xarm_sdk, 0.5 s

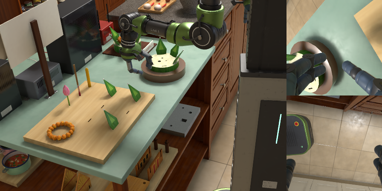R 563 71 188, 0 0 -100, 100 0 0, 126, tips 0 -75 146, 12 74 147, -12 74 147. L 264 512 112, 31 -37 -87, -50 72 -48, 26, tips 0 22 146, 12 -21 146, -12 -21 147. Base. Camera -1114 174 896, 81 21 -55, 20 -98 -7
right.set_servo_cartesian([562.9, 71.1, 188.4, -179.9, 0.1, 90.0])
right.set_gripper_position(850)
right.move_thumb(0.0, -74.8, 145.6)
right.move_index(11.5, 73.6, 146.7)
right.move_middle(-11.5, 73.6, 146.7)
left.set_servo_cartesian([264.0, 512.4, 111.6, -151.1, 2.1, -143.9])
left.set_gripper_position(173)
left.move_thumb(0.0, 21.7, 145.5)
left.move_index(11.5, -21.1, 146.2)
left.move_middle(-11.5, -21.0, 146.8)
base.move(0.0, 0.0, 0.0)

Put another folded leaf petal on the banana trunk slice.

right.set_servo_cartesian([563.1, 70.9, 188.2, -179.9, 0.1, 90.0])
left.set_servo_cartesian([200.7, 560.0, 123.1, -151.5, -16.3, -190.8])
left.move_thumb(0.0, 21.4, 145.0)
left.move_index(11.5, -21.2, 146.1)
left.move_middle(-11.5, -21.0, 146.9)
